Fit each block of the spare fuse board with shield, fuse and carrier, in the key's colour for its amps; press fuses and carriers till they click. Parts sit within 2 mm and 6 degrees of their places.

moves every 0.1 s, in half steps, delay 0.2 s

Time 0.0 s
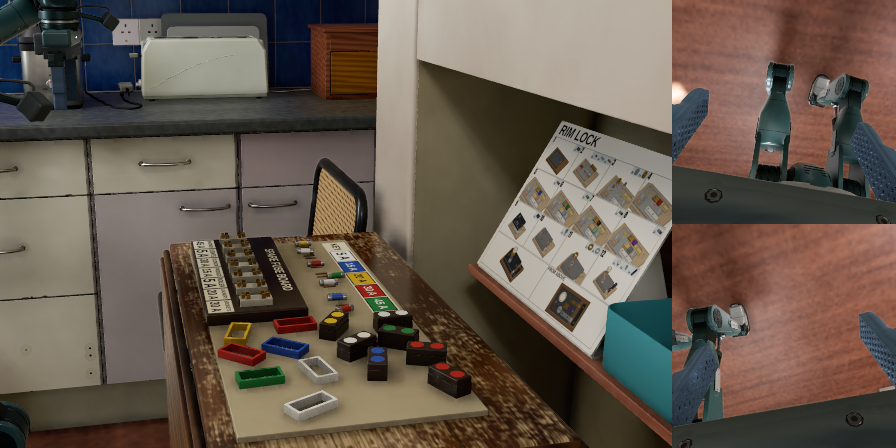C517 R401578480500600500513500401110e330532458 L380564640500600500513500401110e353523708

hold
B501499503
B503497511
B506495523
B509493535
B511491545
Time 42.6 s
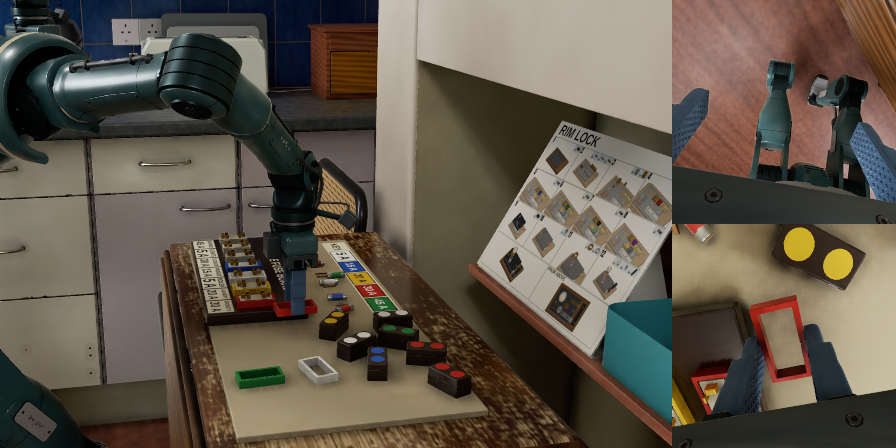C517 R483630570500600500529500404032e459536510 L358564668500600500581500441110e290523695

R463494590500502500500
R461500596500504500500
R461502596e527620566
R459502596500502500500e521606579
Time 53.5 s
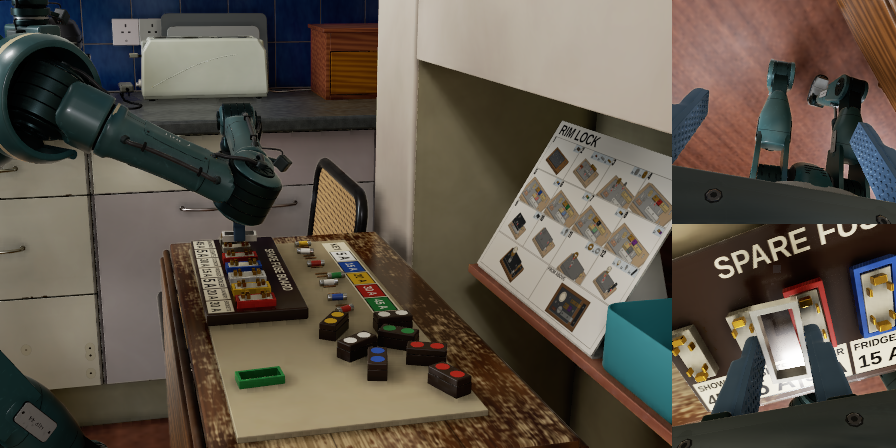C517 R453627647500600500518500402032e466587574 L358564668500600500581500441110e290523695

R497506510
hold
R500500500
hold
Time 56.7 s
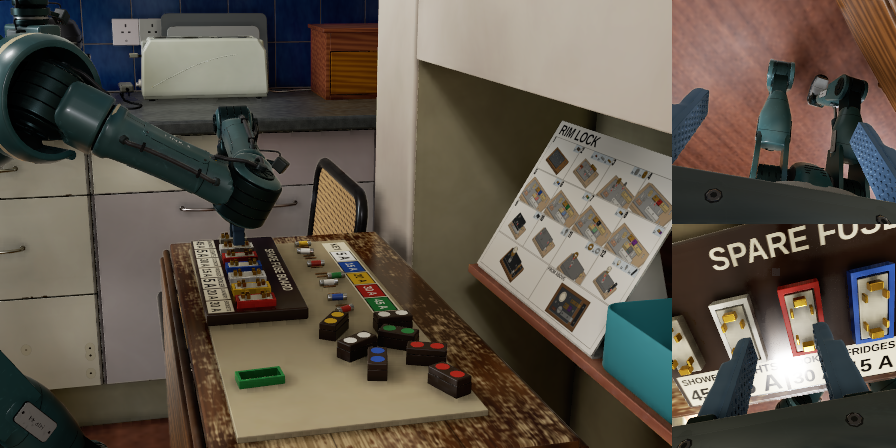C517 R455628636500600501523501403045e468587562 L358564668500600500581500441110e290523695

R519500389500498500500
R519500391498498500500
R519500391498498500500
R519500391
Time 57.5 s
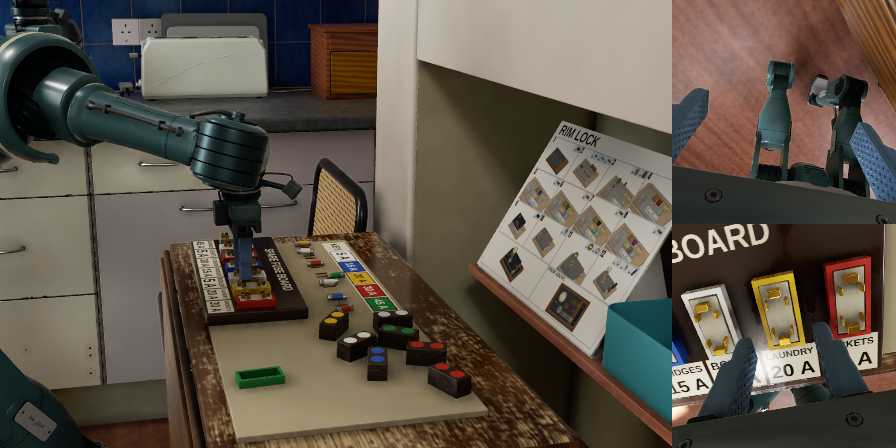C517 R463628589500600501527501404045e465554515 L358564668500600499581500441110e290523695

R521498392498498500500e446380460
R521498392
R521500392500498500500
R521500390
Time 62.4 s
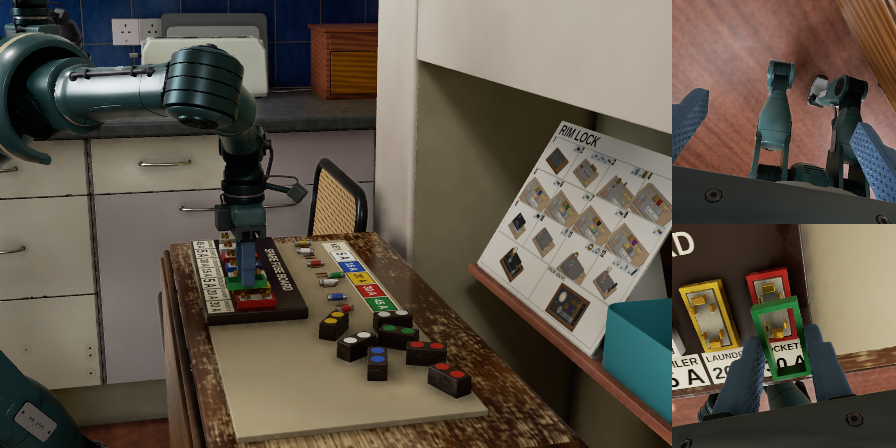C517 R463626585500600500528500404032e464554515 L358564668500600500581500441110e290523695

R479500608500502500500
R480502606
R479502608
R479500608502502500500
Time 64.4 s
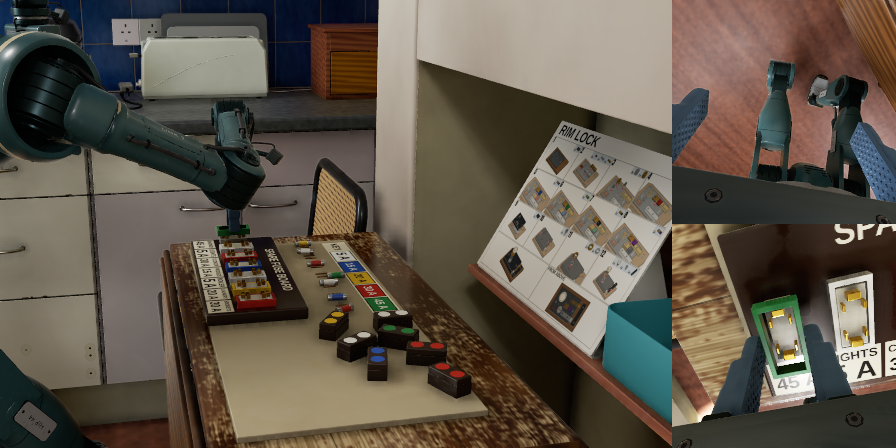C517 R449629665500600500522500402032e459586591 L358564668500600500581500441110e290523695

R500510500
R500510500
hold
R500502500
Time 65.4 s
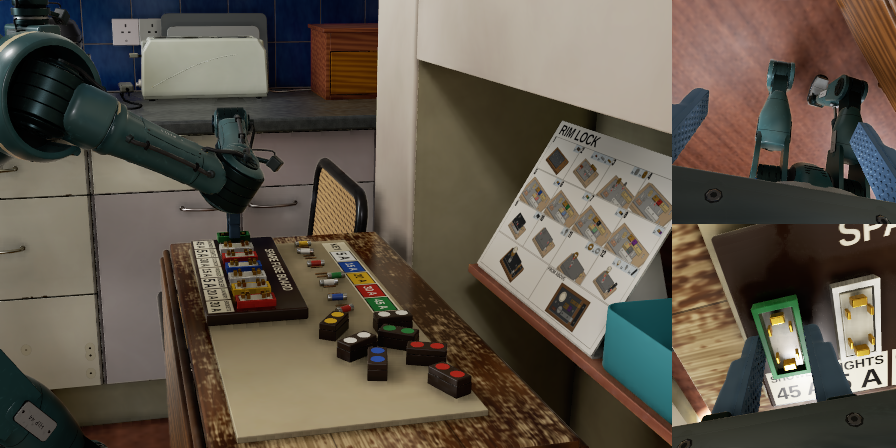C517 R449632665500600500522500402032e458588590 L358564668500600500581500441110e290523695

R500504500
R500502500
hold
hold
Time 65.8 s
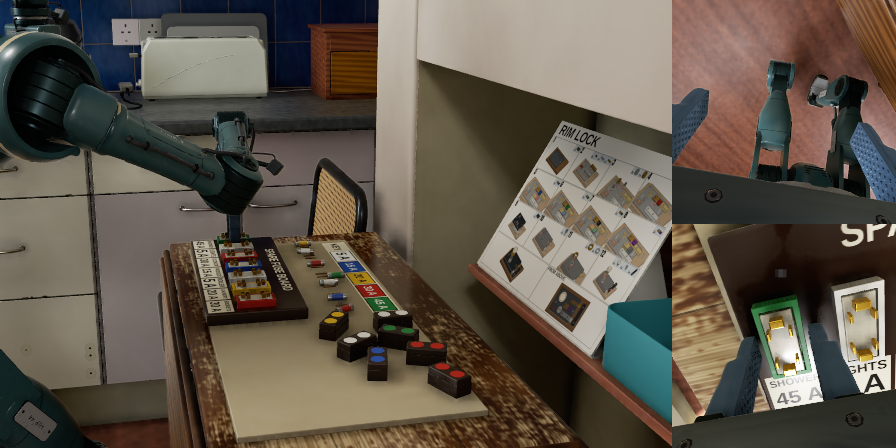C517 R449634665500600500522500402042e458588590 L358564668500600500581500441110e290523695

hold
R500488500
R500476498
R507470489500498500500
R517474474500496500482
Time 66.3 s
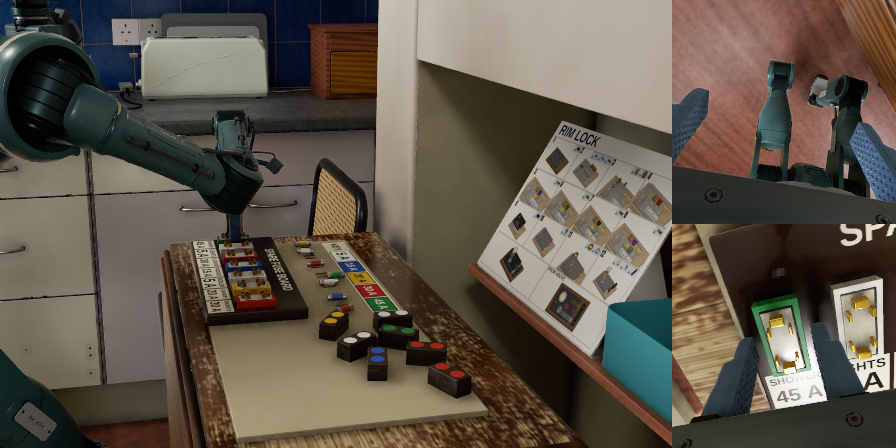C517 R449631665500600500522501402042e458587590 L358564668500600500581500441110e290523695

R536484450500490500500
R549496429500486500500
R558500416500484500500e538488412
R561500410500484500500
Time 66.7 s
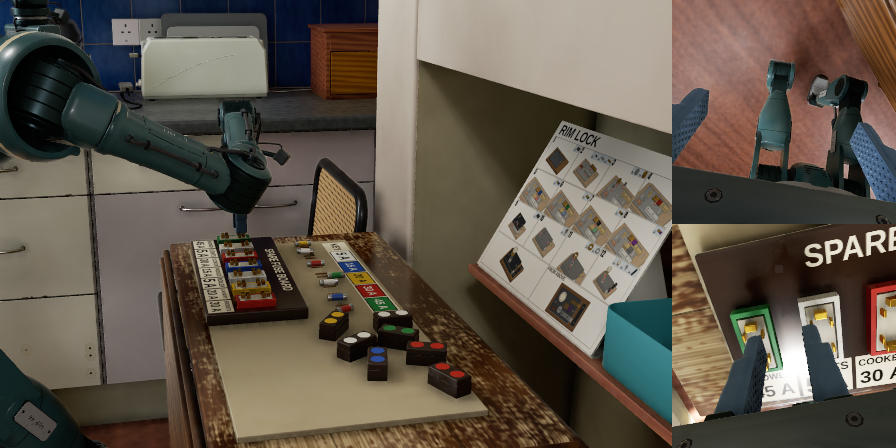C517 R456628655500600501528501404024e464586581 L358564668500600500581500441110e290523695

R561500410500484500500
R561500410498482500500
R561500410498482500500
R561500410500484500500
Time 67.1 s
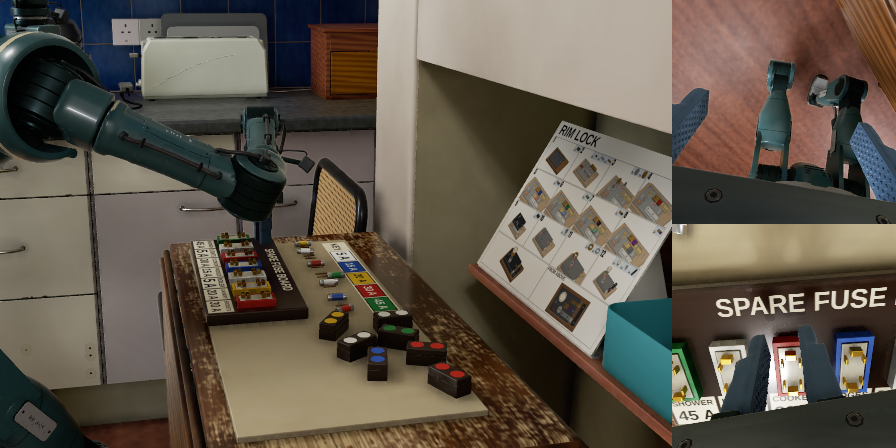C517 R469628636500600501540501408024e470582561 L358564668500600499581500441110e290523695

R561500410500484502500
R563500411500484500500
R563500411498482500500
R561500410498482500500
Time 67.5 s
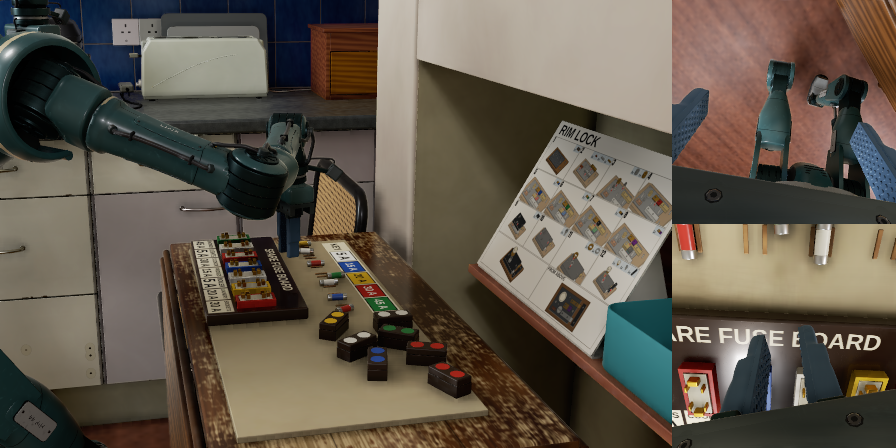C517 R482628617500600501551501414024e471576541 L358564668500600500581500441110e290523695

R561506410500484500500
R561514410500484500500
R558524418500484500500
R551528429500486500500
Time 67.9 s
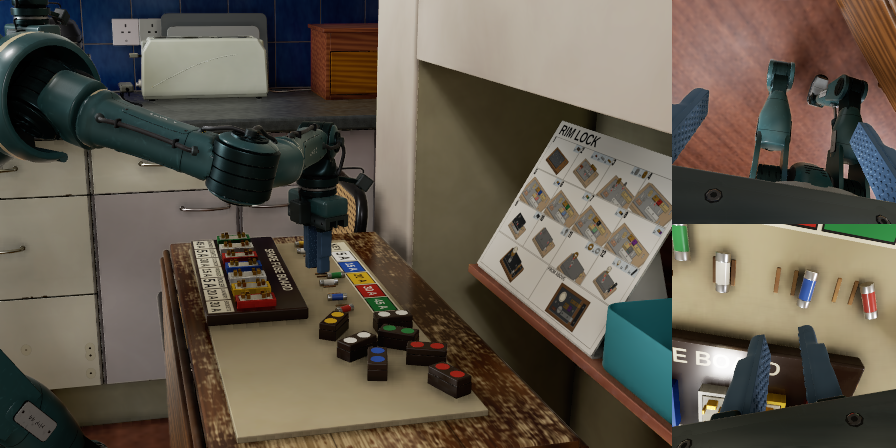C517 R495629597500600501562501421024e469567527 L358564668500600500581500441110e290523695

R534524452500492500500
R517516472498496500500
R507508489
hold
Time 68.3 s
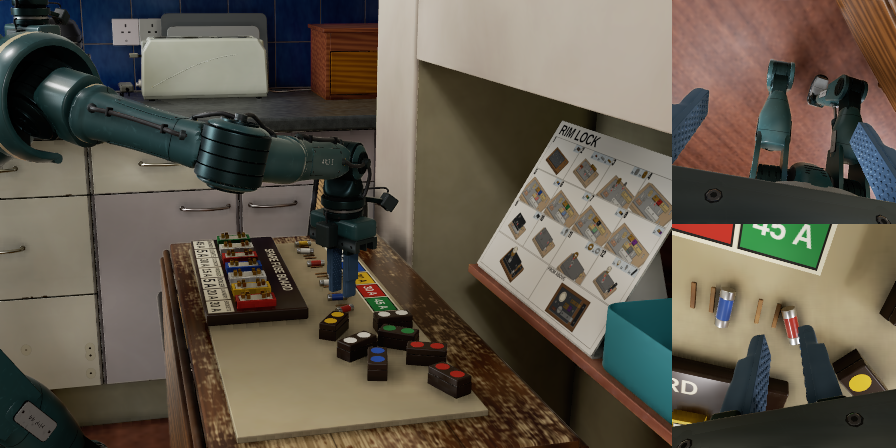C517 R503634586500600501567501426024e467563522 L358564668500600500581500441110e290523695

hold
hold
R498512502
R498522502
R500524502
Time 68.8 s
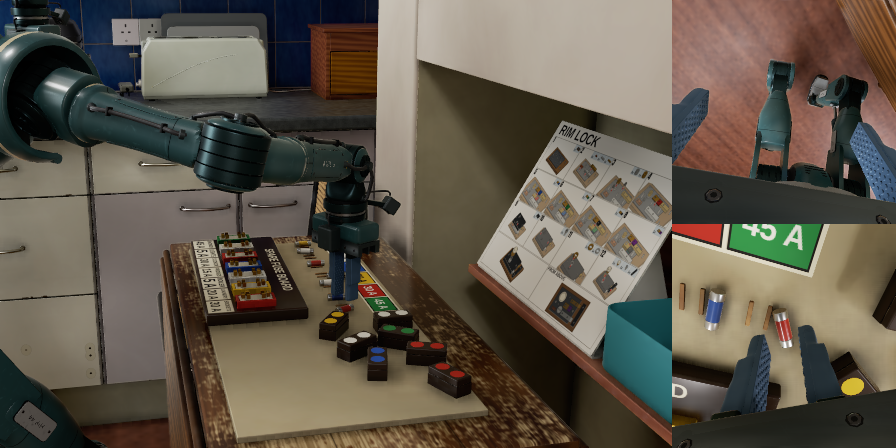C517 R503635586500600500567500426024e467563522 L358564668500600500581500441110e290523695

R502518502
R500514500
R500510500
hold
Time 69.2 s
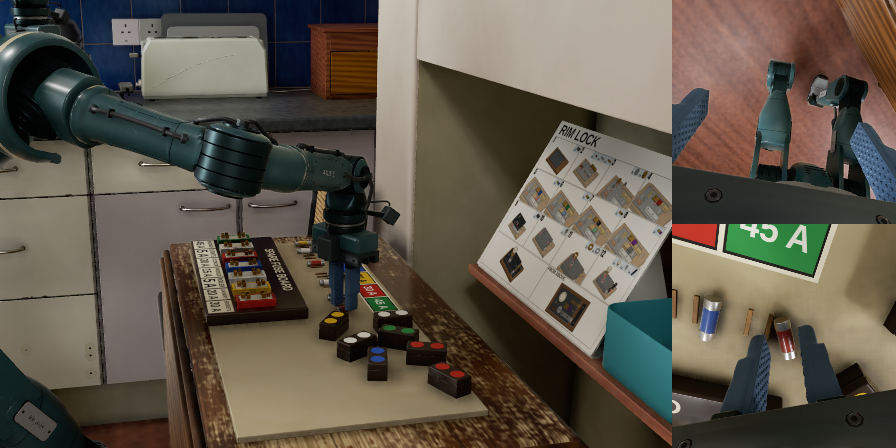C517 R503640586500600500567500426024e467565523 L358564668500600500581500441110e290523695

hold
R500500500502498500485
hold
R500500500500500500500
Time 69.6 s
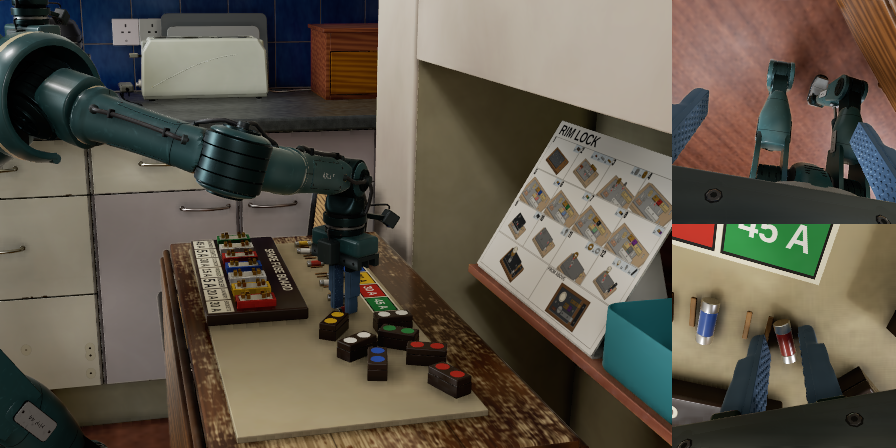C517 R503640586500600501568501426019e467565523 L358564668500600500581500441110e290523695

hold
R500500500
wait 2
R498486500
R494470499500502500500
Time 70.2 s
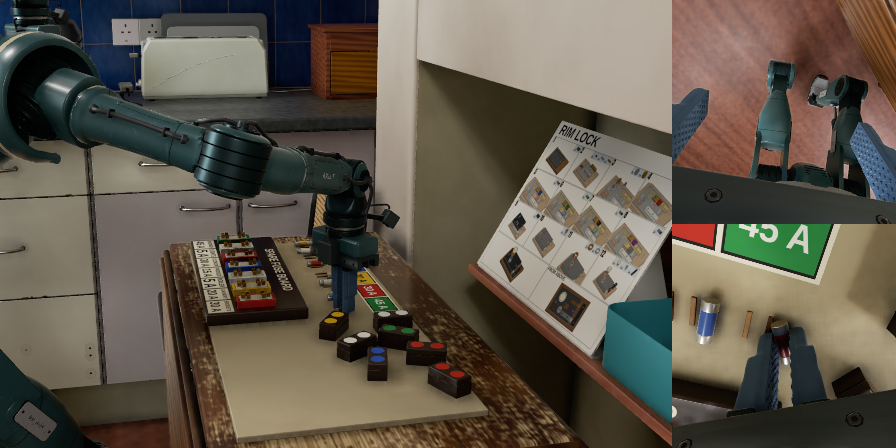C517 R503640586500600501568501426011e467565523 L358564668500600500581500441110e290523695

R480450498500510500500
R458438495500518500500
R434448492500526500500
R417468490500534500500
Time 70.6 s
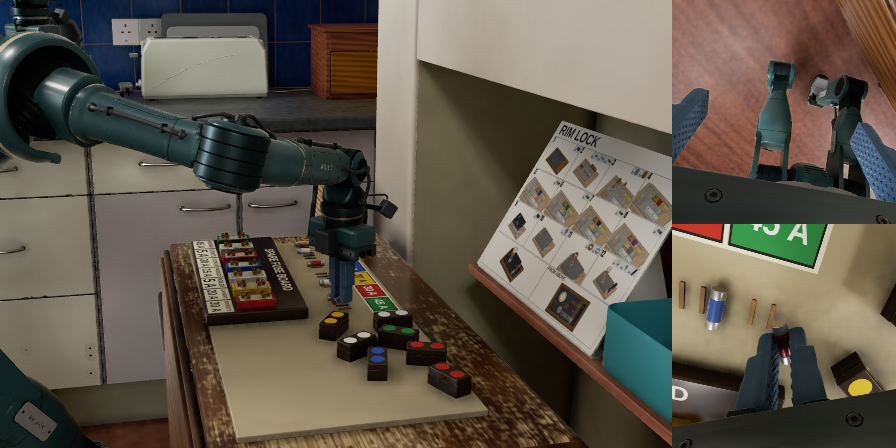C517 R500633586500600501564500423011e466559519 L358564668500600500581500441110e290523695

R407488489500538502500
R407498489500540502500
R413506490500538500500
R423508491500532500500
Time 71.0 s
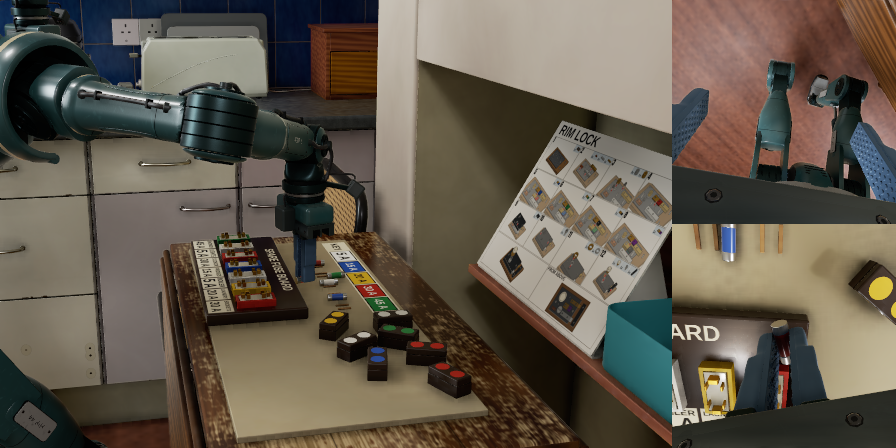C517 R482626584500600501543501410011e463549513 L358564668500600500581500441110e290523695

R446508494500522502500
R470506497500514502500
hold
R498500500
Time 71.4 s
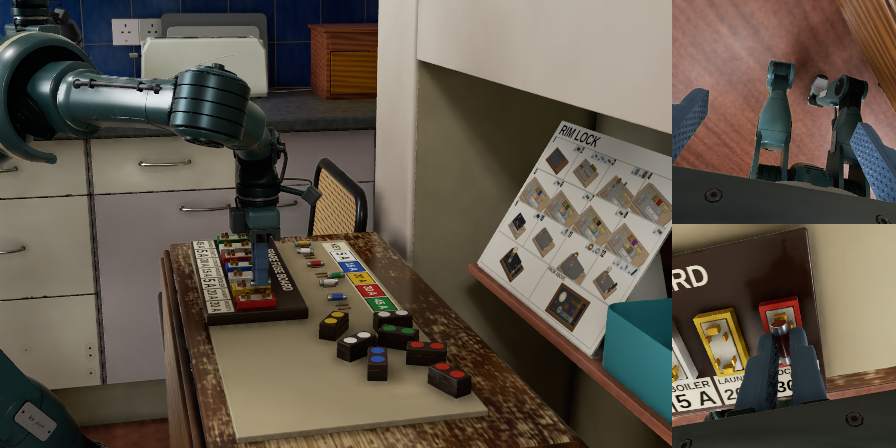C517 R468628582500600500524500403011e462546511 L358564668500600500581500441110e290523695

hold
hold
R500506500
R500512500
R500516500
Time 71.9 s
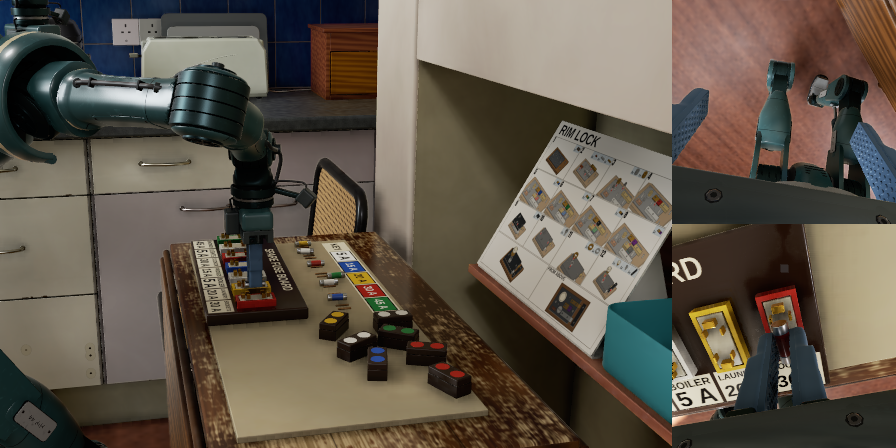C517 R468628582500600501522501403011e462546511 L358564668500600500581500441110e290523695

R500514500
R500510498
R500504500
hold
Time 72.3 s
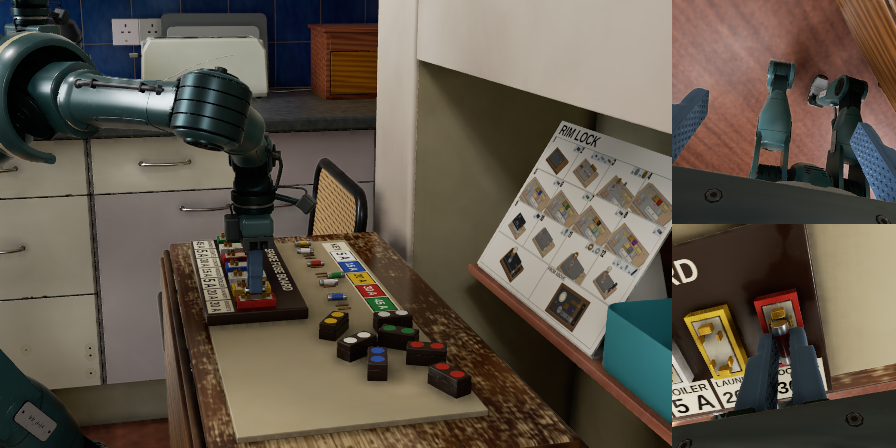C517 R468631582500600501522501403011e463547512 L358564668500600500581500441110e290523695

hold
R500504500500500500507
hold
hold
hold
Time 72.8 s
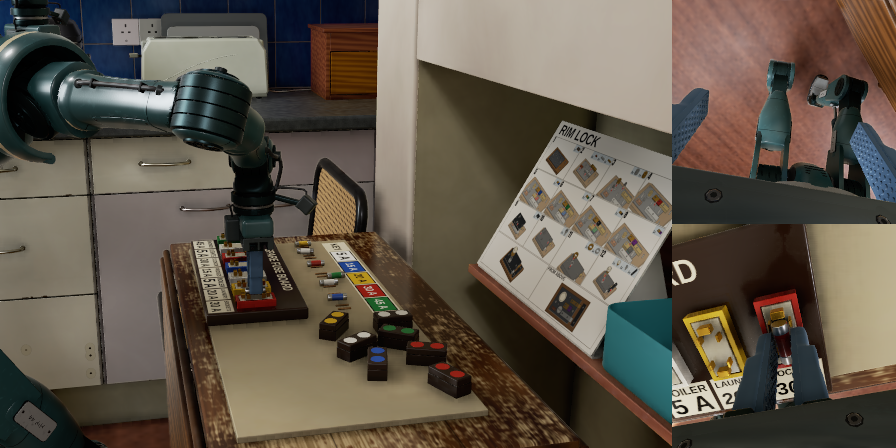C517 R468631582500600500522500403018e463548512 L358564668500600500581500441110e290523695

R500494500
R500482500
R500480500500500500482
hold
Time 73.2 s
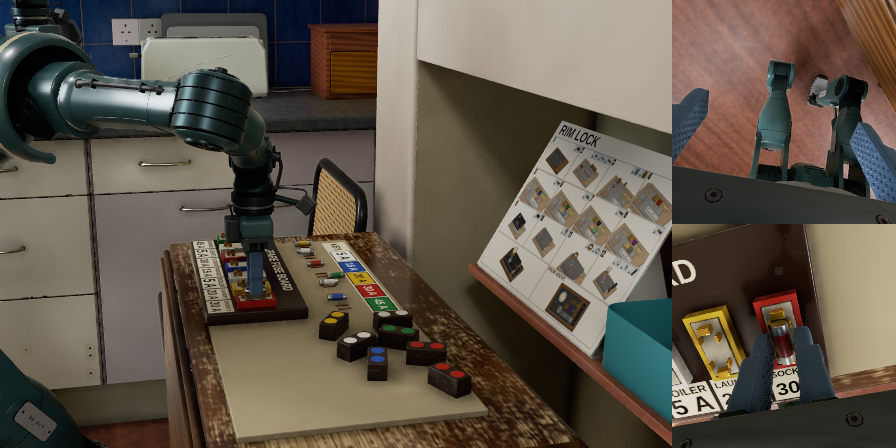C517 R468630582500600501522501403018e462547512 L358564668500600500581500441110e290523695

R500498500
hold
R500502500
R500506500
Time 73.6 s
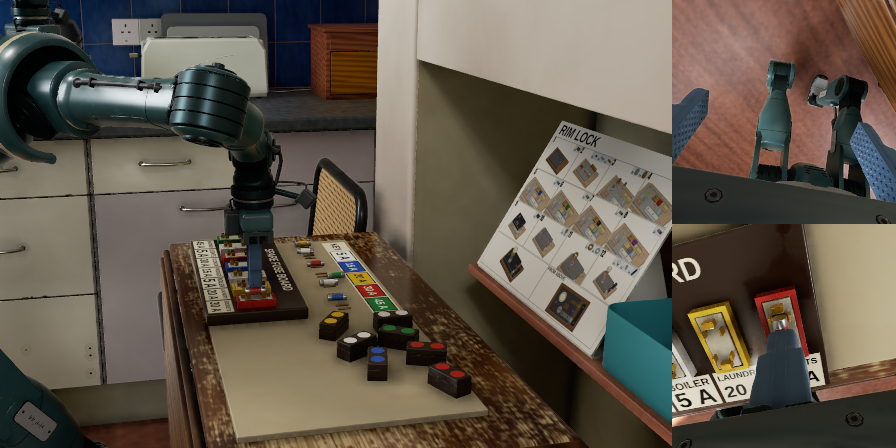C517 R468628582500600500522500403000e462546511 L358564668500600500581500441110e290523695

R500512500
R500516500
R500524500
R500530500
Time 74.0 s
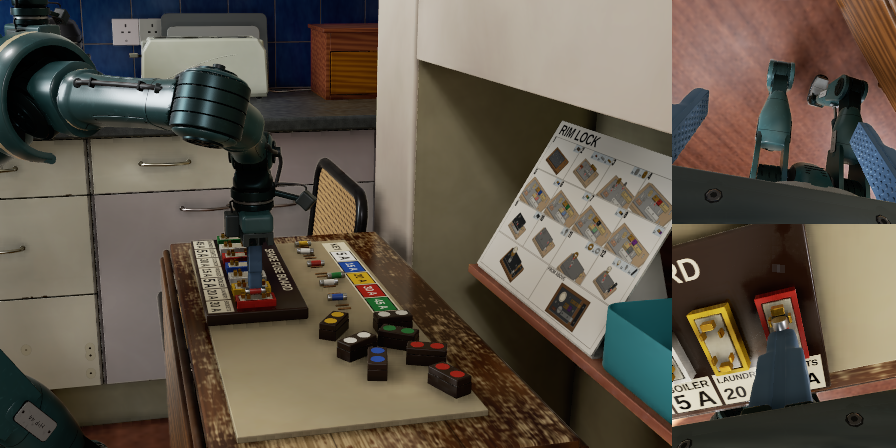C517 R468629582500600501522501403000e462547512 L358564668500600500581500441110e290523695

R500530500
R500526500
hold
hold
R500514500
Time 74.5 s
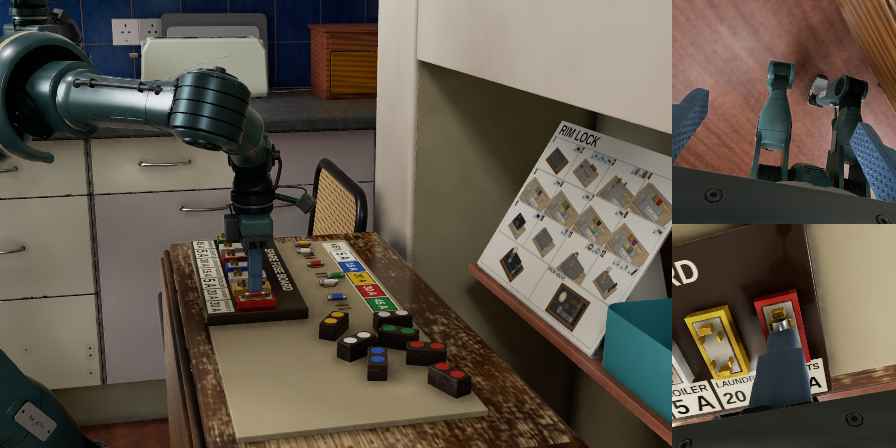C517 R468630582500600500522500402000e463548512 L358564667500600500581500441110e290523695

R500500502
R503486512
R504474531502498500524
R507478559
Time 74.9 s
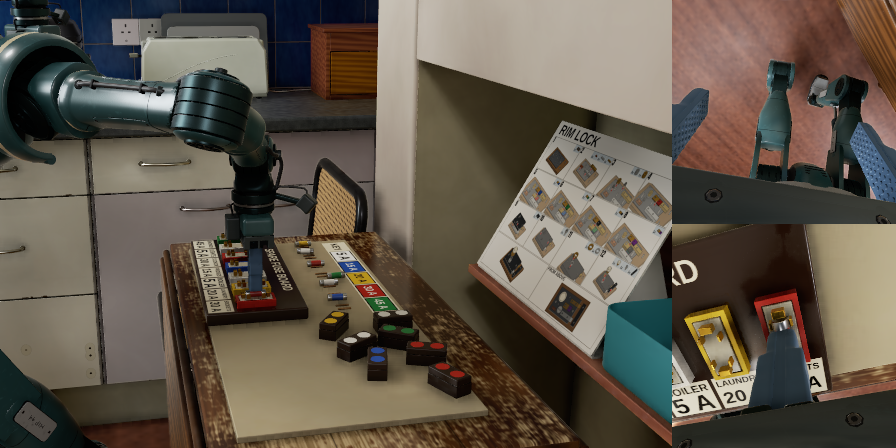C517 R468629583500600500522500402000e463548512 L358564668500600500581500441110e290523695

R512492584500496500500e530588558
R517500599
R518500605500496498500
R516502607
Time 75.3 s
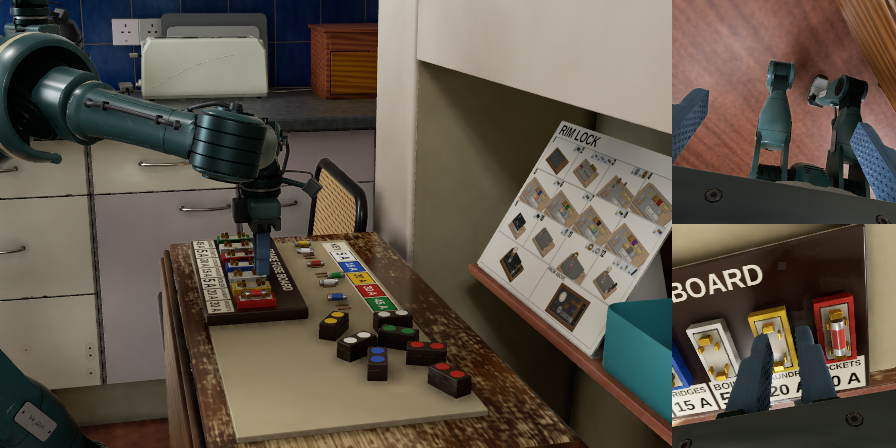C517 R471626599499600501524501403024e468564524 L358564668500600500581500441110e290523695

R518502607500496500500
R518500609500496500500
R516500609500496498500
R516500607
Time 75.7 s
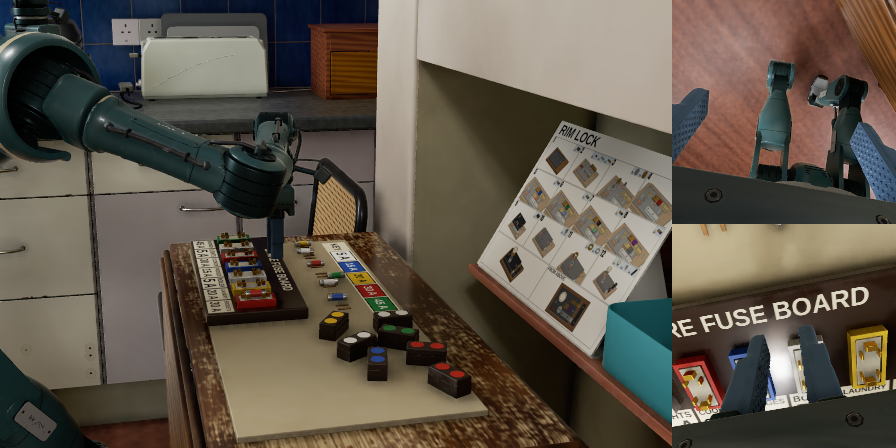C517 R474627622499600500527500404024e471578547 L358564668500600500581500441110e290523695

R518500607500496500500
R518500607502496500500e488496607
R518504609e482488607
R518512609502498498500
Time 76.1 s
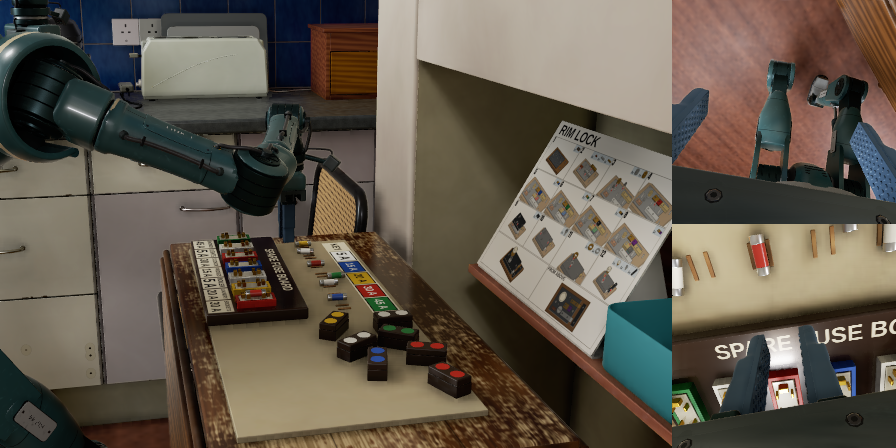C517 R478626645499600500530500404024e469581571 L358564668500600500581500441110e290523695

R518520605502496498500
R519528599
R516532586502498498500
R511528558
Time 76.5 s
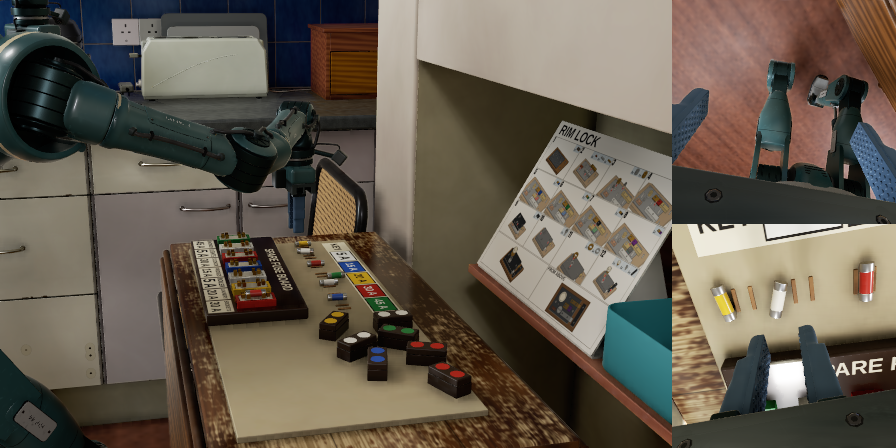C517 R481630667499600500531500405024e461577595 L358564668500600500581500441110e290523695

R508518531502498498500
R507510511
hold
hold
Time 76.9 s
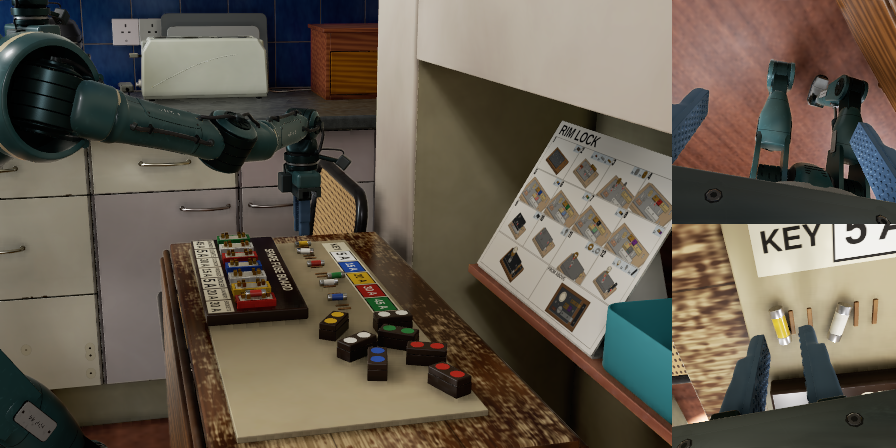C517 R483634675500600500533500406024e454574606 L358564668500600500581500441110e290523695

hold
R500506502500498500500
R500512502500494500500
R500520502
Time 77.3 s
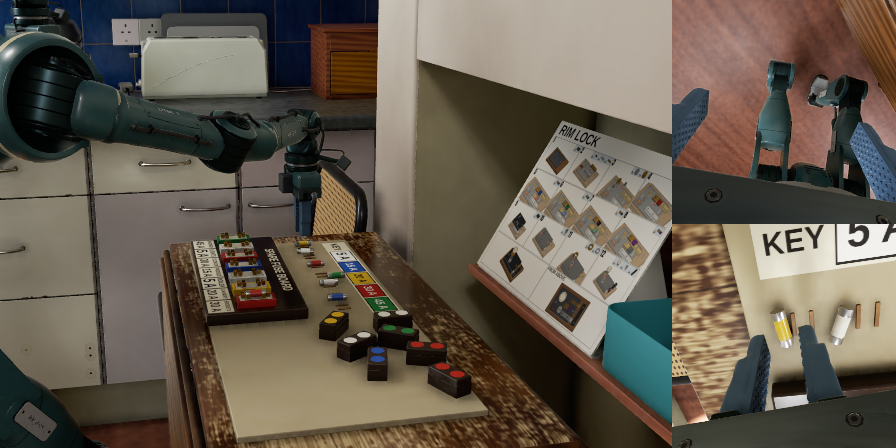C517 R483635676500600501533500406024e454574606 L358564668500600500581500441110e290523695

R500526500
R500522500
R500514500
hold
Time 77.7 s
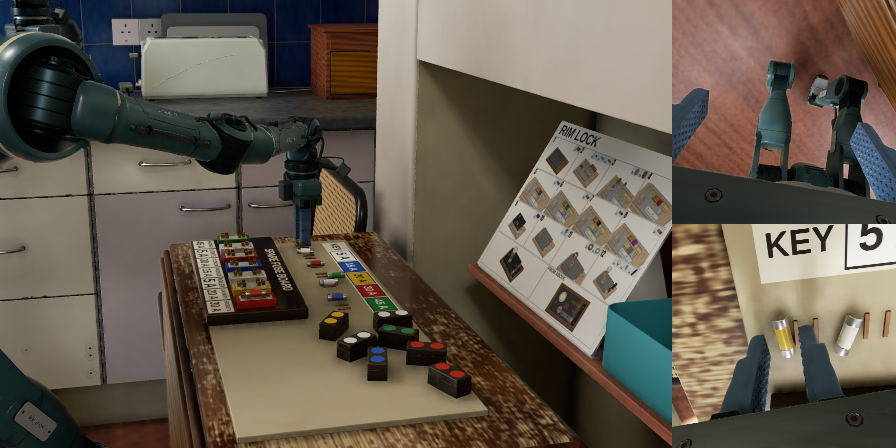C517 R483639676500600500535500406024e453575607 L358564668500600500581500441110e290523695

hold
R500500500500500500485
hold
hold
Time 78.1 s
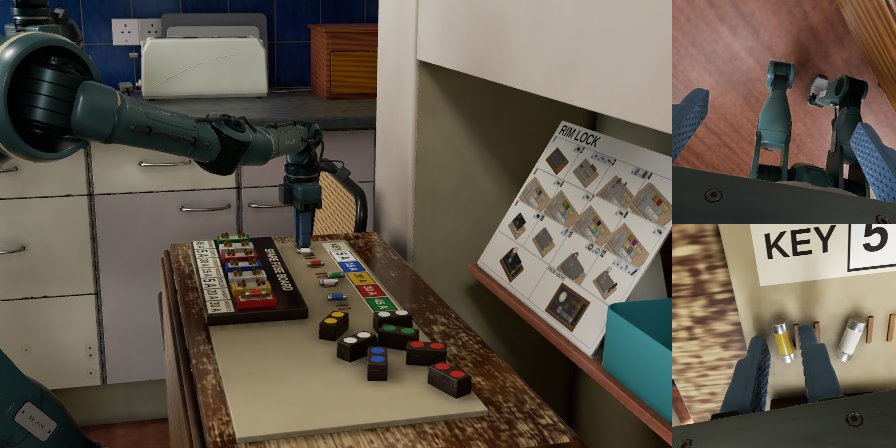C517 R483640676500600501535500406023e452576607 L358564668500600500581500441110e290523695

hold
hold
hold
R500490498500500500497
R499476492
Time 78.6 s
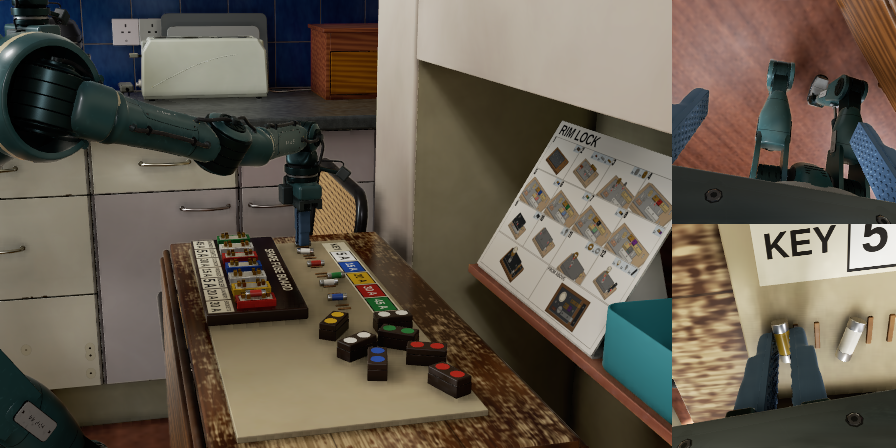C517 R483640676500600500535500406011e452576607 L358564668500600500581500441110e290523695

R493456473
R490444450500502500500
R484448426500504500500e557512406
R481462407500506502500e552514395
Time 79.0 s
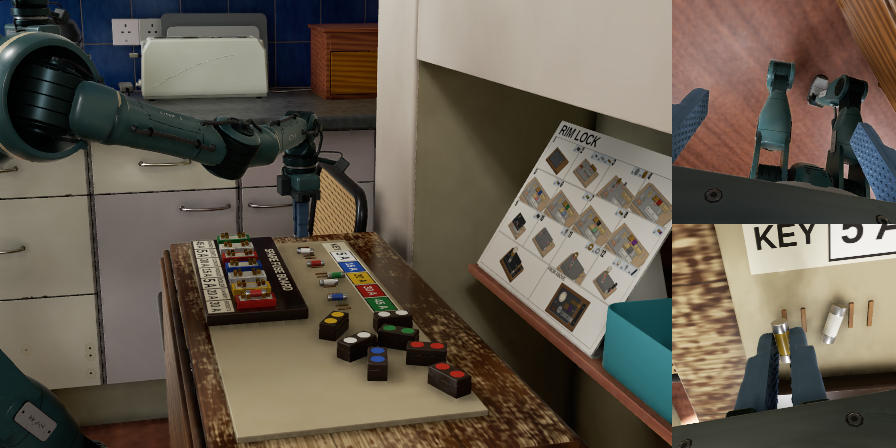C517 R481631670501600501535501406011e459577598 L358564668500600500581500441110e290523695

R478482399498506502500e541518392
R476494398e530516397
R476500398500504502500
R478500399500506502500
